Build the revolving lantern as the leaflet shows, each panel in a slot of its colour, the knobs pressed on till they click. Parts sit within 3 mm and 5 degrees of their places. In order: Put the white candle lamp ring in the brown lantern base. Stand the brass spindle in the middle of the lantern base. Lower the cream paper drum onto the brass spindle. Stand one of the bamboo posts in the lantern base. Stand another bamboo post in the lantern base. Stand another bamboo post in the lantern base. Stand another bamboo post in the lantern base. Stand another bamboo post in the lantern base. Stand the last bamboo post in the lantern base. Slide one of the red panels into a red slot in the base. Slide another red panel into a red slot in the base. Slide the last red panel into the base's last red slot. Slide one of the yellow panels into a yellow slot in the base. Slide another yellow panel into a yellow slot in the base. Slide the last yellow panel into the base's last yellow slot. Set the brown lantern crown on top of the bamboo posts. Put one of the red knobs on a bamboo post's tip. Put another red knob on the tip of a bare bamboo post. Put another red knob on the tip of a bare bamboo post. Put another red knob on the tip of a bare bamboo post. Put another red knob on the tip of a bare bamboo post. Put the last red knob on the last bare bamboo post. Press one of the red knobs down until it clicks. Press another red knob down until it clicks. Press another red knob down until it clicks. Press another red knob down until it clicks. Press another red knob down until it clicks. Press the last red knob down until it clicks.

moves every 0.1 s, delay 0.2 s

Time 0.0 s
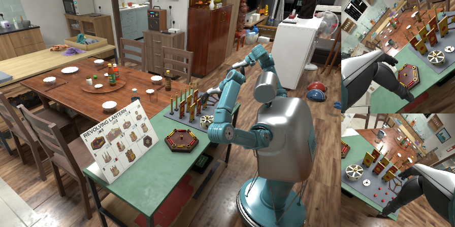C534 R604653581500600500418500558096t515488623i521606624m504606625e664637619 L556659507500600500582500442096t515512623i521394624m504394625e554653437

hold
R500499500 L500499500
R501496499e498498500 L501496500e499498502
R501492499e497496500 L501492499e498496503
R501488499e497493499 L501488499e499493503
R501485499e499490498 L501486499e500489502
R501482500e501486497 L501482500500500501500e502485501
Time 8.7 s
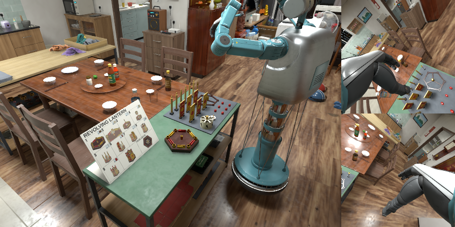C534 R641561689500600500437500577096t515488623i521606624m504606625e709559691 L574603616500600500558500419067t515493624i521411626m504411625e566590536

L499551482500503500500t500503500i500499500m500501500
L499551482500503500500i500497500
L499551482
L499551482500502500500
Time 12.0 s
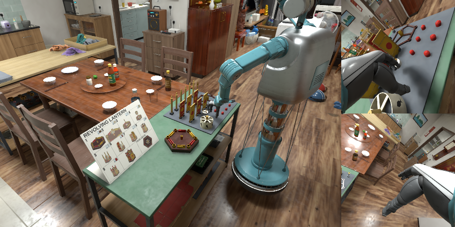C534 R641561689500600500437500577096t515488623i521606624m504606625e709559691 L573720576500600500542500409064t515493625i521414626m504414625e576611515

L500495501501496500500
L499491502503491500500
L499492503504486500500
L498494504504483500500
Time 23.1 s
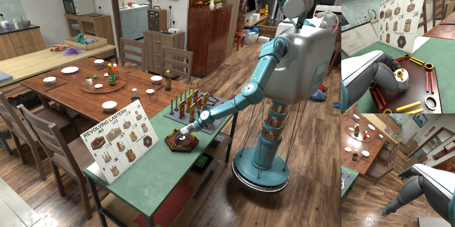C534 R641561689500600500437500577096t515488623i521606624m504606625e709559691 L515723513473590534582504557059t516488625i522417626m505412625e604637500

L501496498m499493500
L505485494i500501500m499496500
L508471491m500503500
L513460492500502500500m500507500e508462473
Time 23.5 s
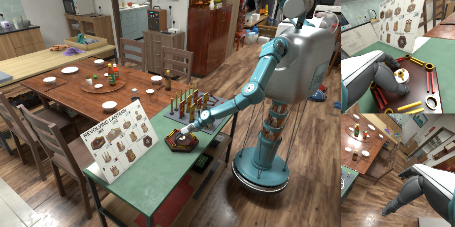C534 R641561689500600500437500577096t515488623i521606624m504606625e709559691 L516720512473590534582503557070t515493625i521413625m504401625e605635497

L516455502499505500500m500509500e511461474
L518457519497508500500m500507500e516473480
L518464534496510501500m500506500e519490487
L516473545496512501500e516505495
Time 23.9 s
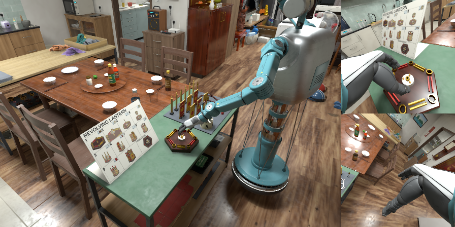C534 R641561689500600500437500577096t515488623i521606624m504606625e709559691 L522703513475591533586505552066t515493625i521414625m504410625e611620487

L514482550496513500500e511516502
L512488553496513500500e506523508
L511492554496513501500e500523511
L511493555496513501500e489515512
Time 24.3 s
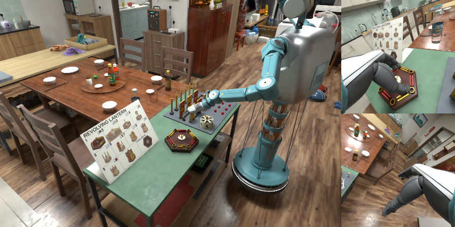C534 R641561689500600500437500577096t515488623i521606624m504606625e709559691 L528694533480593531593508535064t515493625i521414625m504413625e616626487

L511493555496513500500
L511493555496513500500
L511493555496513500500
L511493555496512500500
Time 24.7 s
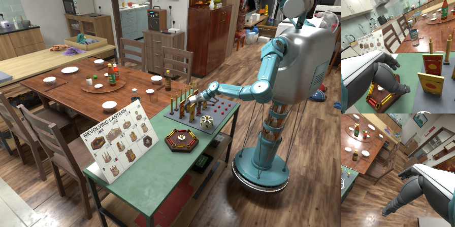C534 R641561689500600500437500577096t515488623i521606624m504606625e709559691 L532691557485595528598511516064t515493625i521414625m504413625e609630493

L511493555496512500500e468499521
L511493555496513501500e468500525
L511493554496513501500
L511493554496513500500
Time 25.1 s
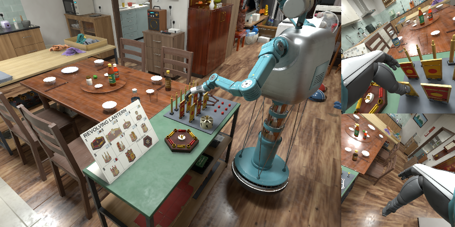C534 R641561689500600500437500577096t515488623i521606624m504606625e709559691 L537688580489596524599512498064t515493625i521414625m504413625e596631502

L511493554496512500500
L511494555496512500500
L512493555497513500500
L512492556497513500500
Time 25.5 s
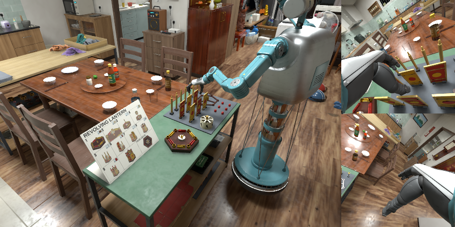C534 R641561689500600500437500577096t515488623i521606624m504606625e709559691 L541686603493598519597511479064t515493625i521414625m504413625e588639518

L511492555496513501500
L511493555496513501500
L512493555496513501500
L512493555496512500500
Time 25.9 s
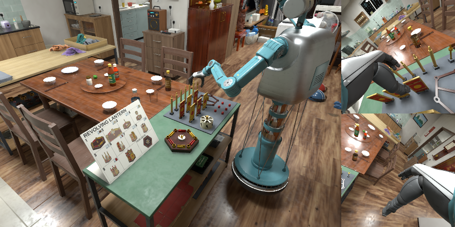C534 R641561689500600500437500577096t515488623i521606624m504606625e709559691 L545683627495599514591510460064t515493625i521414625m504413625e584646538

L511494555496512500500
L511497555496512501500
L512501555497513501500
L511509553497512501500
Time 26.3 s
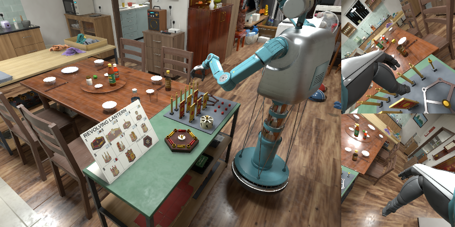C534 R641561689500600500437500577096t515488623i521606624m504606625e709559691 L550681650497600508582507444064t515493625i521414625m504413625e583646561

L509519548497511501500
L507531540497509501500
L505537528499506500500
L503533514500503500500
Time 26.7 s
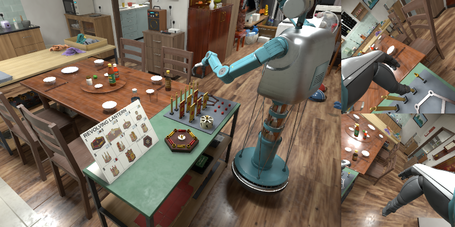C534 R641561689500600500437500577096t515488623i521606624m504606625e709559691 L554690672497600502571503430064t515493625i521414625m504413625e588644581

L500523504
L499512500
hold
hold
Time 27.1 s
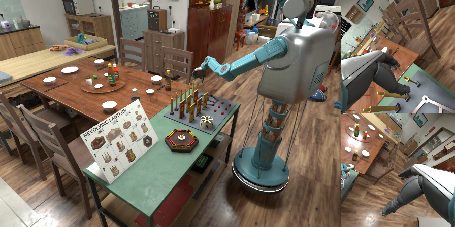C534 R641561689500600500437500577096t515488623i521606624m504606625e709559691 L554698675497600502570503429064t515493625i521414625m504413625e591644586

L500501499
hold
hold
hold
L500510500t500498499i500505500m500504500
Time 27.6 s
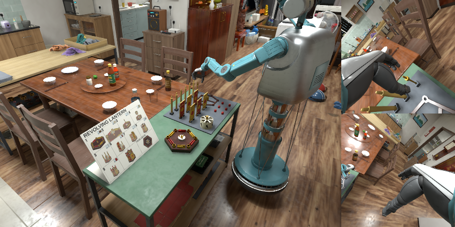C534 R641561689500600500437500577096t515488623i521606624m504606625e709559691 L554698675497600503570504429064t515493625i521414625m504413625e591645586

L501521500t500492499i500510500m500510500
L501524500t500489500i500512500m500512500
L500520500t500488500i500512500m500512500
L500512500t500490500i500507500m500510500
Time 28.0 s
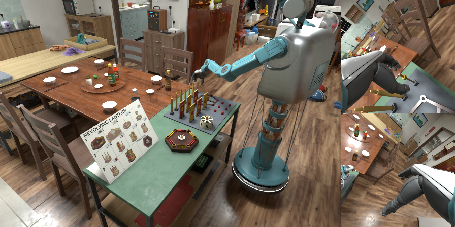C534 R641561689500600500437500577096t515488623i521606624m504606625e709559691 L554705675497600502570504429048t516486624i521423625m504422625e593646587

Lt500491500i500505500m500505500
Lt500498500i500503500m500504500
L500500500t499497500m500502500
Lt500493500i500503501m500503501
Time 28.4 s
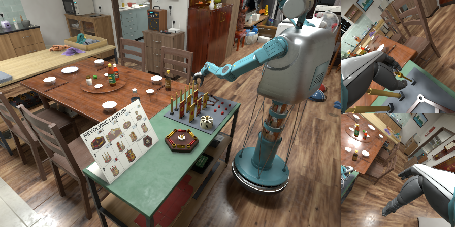C534 R641561689500600500437500577096t515488623i521606624m504606625e709559691 L554708675497600503570504429029t516476624i521432625m504432625e594646588

Lt499495500i501503500m500503500
Lt500495500i501503500m500503500
Lt500495500i500503500m500503500
Lt501495500i500503500m500503500
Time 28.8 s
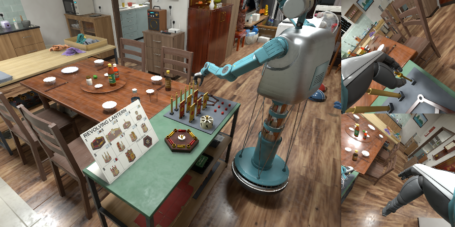C534 R641561689500600500437500577096t515488623i521606624m504606625e709559691 L554708675497600503570504429019t515470624i522435626m504435625e595646588

Lt501495500i500503500m500503500
Lt501494500i500503500m500504500
Lt501494499i500503500m500504500
Lt501495499i500503500m500504499
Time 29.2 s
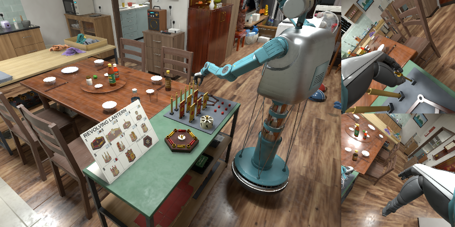C534 R641561689500600500437500577096t515488623i521606624m504606625e709559691 L554708675497600503570504429010t516464625i522438626m504439626e595646588

Lt501493499i499503500m500505499
Lt500492498
Lt499490497i499504499m500504499
Lt499490497i499505499
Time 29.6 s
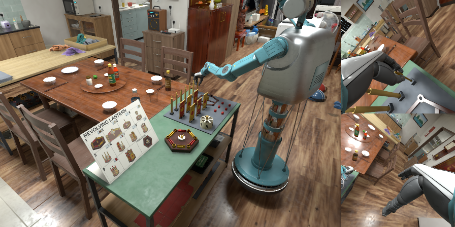C534 R641561689500600500437500577096t515488623i521606624m504606625e709559691 L554708675497600503570504429006t517461625i522439627m504442626e594646588

L500499500t498490497
L500490500e494496497
L500478500
L499466500
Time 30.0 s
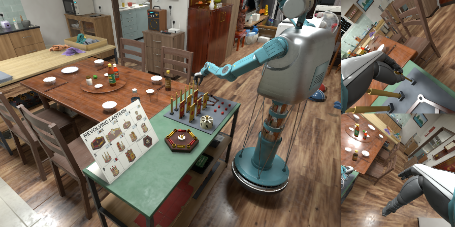C534 R641561689500600500437500577096t515488623i521606624m504606625e709559691 L554707675497600502570504429005t515460625i521439627m504441626e594645587

L499459498
L499452495500499500500
L497448490500498500500
L495448483499497500500
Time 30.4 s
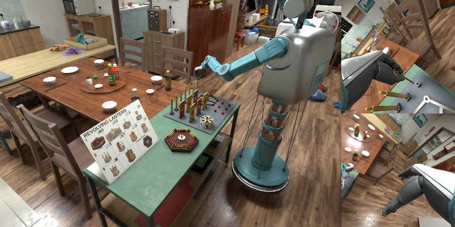C534 R641561689500600500437500577096t515488623i521606624m504606625e709559691 L554690674497600503571504429005t515460625i521439627m504441626e589643583

L493452475499495499500
L491460466500493499500
L489468458500492500500e482494468
L486480451499491500500
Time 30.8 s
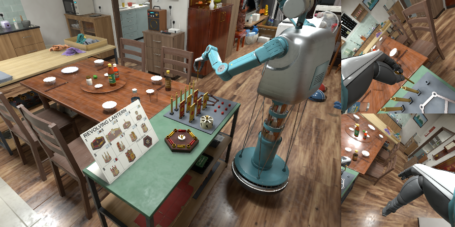C534 R641561689500600500437500577096t515488623i521606624m504606625e709559691 L551670663497600503575504434005t515460625i521439627m504441626e582640575

L485490447499490499500
L485498446500490499500
L486502446500490499500
L485504446499489500500
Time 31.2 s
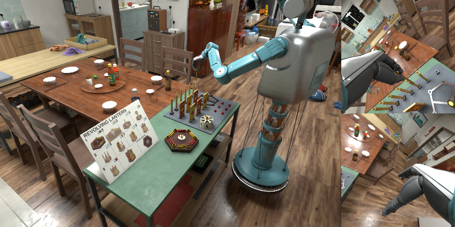C534 R641561689500600500437500577096t515488623i521606624m504606625e709559691 L546664642497600502584504445005t515460625i521439627m504441626e577639558

L485504446499489500500
L485505446499490500500
L485504446499490500500
L486504446500490499500e502477451
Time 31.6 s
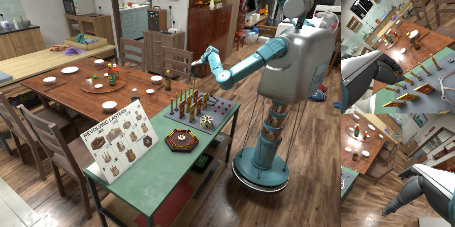C534 R641561689500600500437500577096t515488623i521606624m504606625e709559691 L540666615496600501592504460005t515460625i521439627m504441626e578637537

L486504446500490499500
L485504446499490500500
L486504448499490500500e505457459
L488503454500491500500e508467467
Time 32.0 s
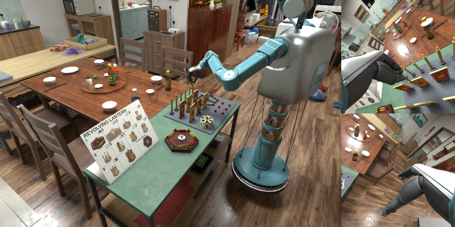C534 R641561689500600500437500577096t515488623i521606624m504606625e709559691 L534668592496600501597504474005t515460625i521439627m504441626e580625517

L490502460500492500500e516496476
L489504459499492500500e524518479
L486504452499491500500e528521479
L486504446499490500500e530519480
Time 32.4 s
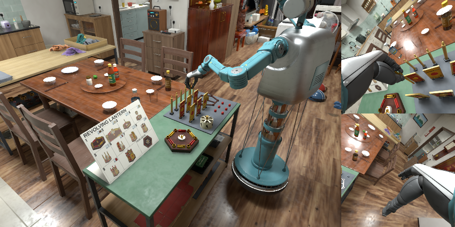C534 R641561689500600500437500577096t515488623i521606624m504606625e709559691 L530669577496600501599504485005t515460625i521439627m504441626e587621505

L486504445499489500500e529515482
L485504445499489500500e526511485
L485504446499490500500e522509488
L486505447499490500500e519507490
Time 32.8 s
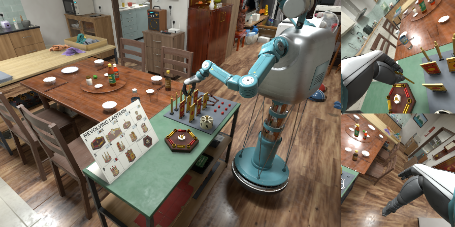C534 R641561689500600500437500577096t515488623i521606624m504606625e709559691 L525670553497600500600503500005t515460625i521439627m504441626e599627498

L486508447500490500500e517506492
L486512448500490501500e514505494
L487520450499490501500e511505496
L488528455499491500500
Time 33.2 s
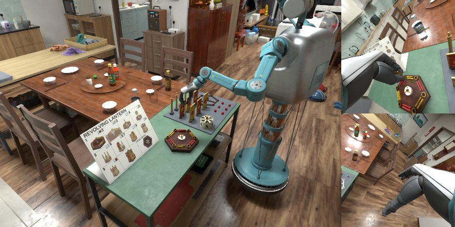C534 R641561689500600500437500577096t515488623i521606624m504606625e709559691 L519674531497600500599503514005t515460625i521439627m504441626e607630494

L490536465500493500500
L493540475500495501500
L496534487
L499523496
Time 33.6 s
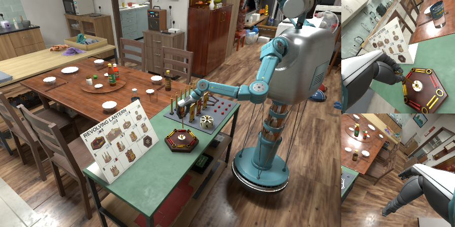C534 R641561689500600500437500577096t515488623i521606624m504606625e709559691 L515688515497600500597503525005t515460625i521439627m504441626e609634495

L500512500
hold
hold
hold
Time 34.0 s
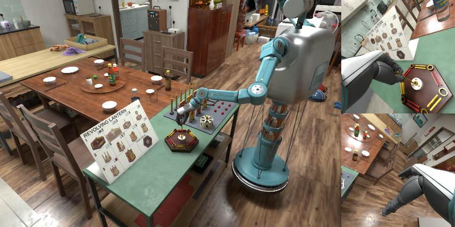C534 R641561689500600500437500577096t515488623i521606624m504606625e709559691 L515695513496600499597504525005t515460625i521439627m504441626e609636496

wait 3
L501500500500500501500
L502501501500500503500
L502501501500500504500
L502501501501500504500
L501502500
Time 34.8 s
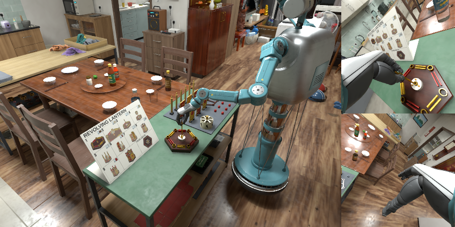C534 R641561689500600500437500577096t515488623i521606624m504606625e709559691 L515695514493600499597507525005t515460625i521439627m504441626e611638496

L500503500
L500504500
L500505500
L500506500
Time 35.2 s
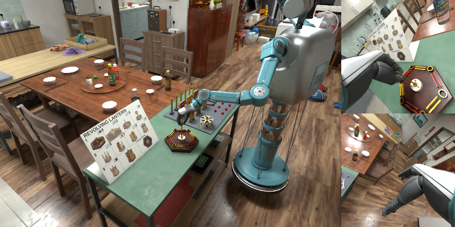C534 R641561689500600500437500577096t515488623i521606624m504606625e709559691 L515696514491600500596509525005t515460625i521439627m504441626e612639497

L500507500
L500509500
L500511500
L500512500
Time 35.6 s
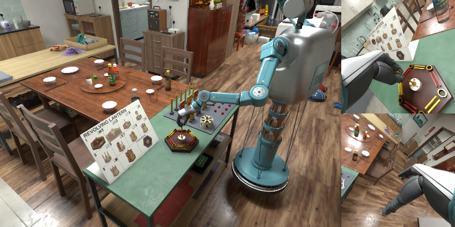C534 R641561689500600500437500577096t515488623i521606624m504606625e709559691 L515699514491600500596509525005t515460625i521439627m504441626e612640498

L500511500e499501502
L500507500
hold
hold
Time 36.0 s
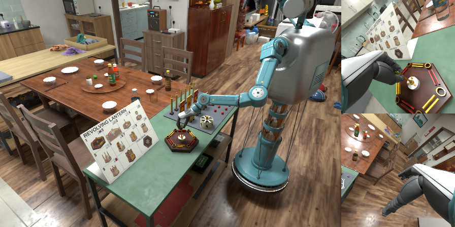C534 R641561689500600500437500577096t515488623i521606624m504606625e709559691 L515703514491600500596509525005t515460625i521439627m504441626e612641499

Lt499499499i500503499m500502499
L500500499t500501500i500501500m500501500
Li500499500m500499500
Lt500501500i500498500m500498500
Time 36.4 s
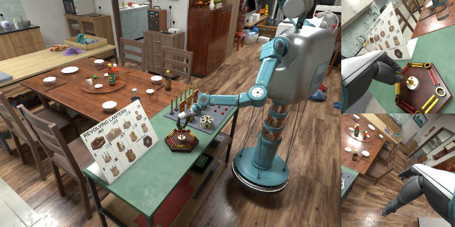C534 R641561689500600500437500577096t515488623i521606624m504606625e709559691 L515703514491600500596509525007t515462625i521439627m503441626e612641499

Lt500501500i500497500m500497500
Lt500502500i500497500m500497500
Lt500509499i500494499m500492499
Lt500514500i500491499m501489499
Li500494499m501493499
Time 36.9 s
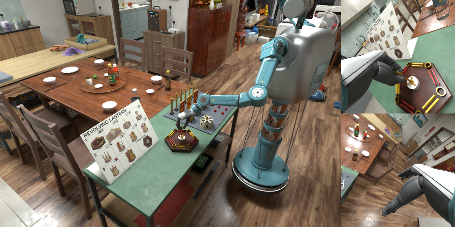C534 R641561689500600500437500577096t515488623i521606624m504606625e709559691 L515703514491600500596509525015t515465625i521435627m503436626e612641499

Lm500498500
Li500500499m500501500
Li500501500
hold
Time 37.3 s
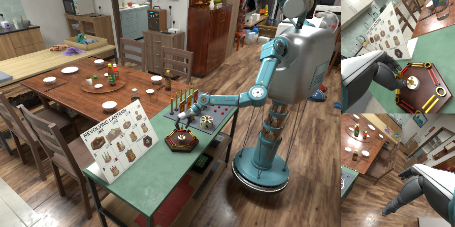C534 R641561689500600500437500577096t515488623i521606624m504606625e709559691 L515703514491600500596509525032t515477625i521429625m504429625e612641499

hold
hold
hold
L500488500t500502500i500498500m500498500
